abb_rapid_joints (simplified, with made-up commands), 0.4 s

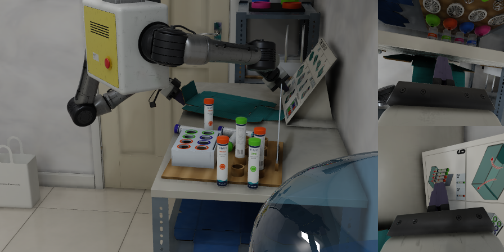R joints 80 3 -106 55 39 -46 12, 744 25 926, 76 8 -65, 63 -37 69, 0. L joints -19 17 1 139 41 -70 155, 350 198 887, 60 -51 -62, 65 76 0, 0. Torso joints 359. Base. Camera -743 -1606 1528, 49 80 -34, 85 -53 0
T_ROB_R: MoveAbsJ [80.0,2.6,-105.6,55.1,39.4,-45.8,11.9], v10, fine, tool0;
T_ROB_R: g_MoveTo 0.0;
T_ROB_L: MoveAbsJ [-19.1,17.0,1.3,138.6,40.8,-70.4,154.8], v10, fine, tool0;
T_ROB_L: g_MoveTo 0.0;
Set_torso [359.1];
Set_base [0.0,0.0,0.0];

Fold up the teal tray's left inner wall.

T_ROB_R: MoveAbsJ [79.9,2.6,-105.8,53.2,39.5,-44.9,10.9], v20, fine, tool0;
T_ROB_R: g_MoveTo 5.0;
T_ROB_L: MoveAbsJ [-18.6,16.7,0.9,138.3,40.4,-70.6,154.9], v10, fine, tool0;
Set_base [0.1,0.1,0.0];
